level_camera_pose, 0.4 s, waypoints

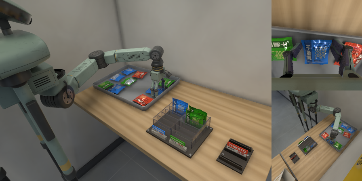R 73 596 927, 0 100 -1, -59 0 -80, 92. Base. Camera 1438, -7 53 85, 99 12 0
R518649482500600499441500420092 B500500500

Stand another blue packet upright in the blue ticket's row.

R518650482500600499441500420092
